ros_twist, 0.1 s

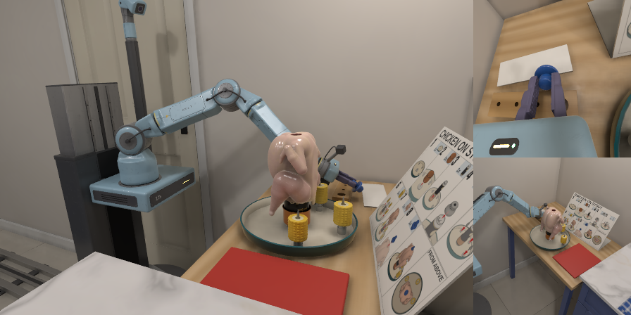R 848 100 63, 89 10 -45, 7 -100 -6, 20. Base. Camera 899 -835 401, -42 87 -26, 91 42 -5

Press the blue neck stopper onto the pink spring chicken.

twist: {linear: {x: -0.027, y: -0.030, z: 0.240}, angular: {x: -0.05, y: 0.25, z: -0.04}}
gripper: {position: 0.000}
cmd_vel: {linear: {x: 0.000, y: 0.000}, angular: {z: 0.00}}
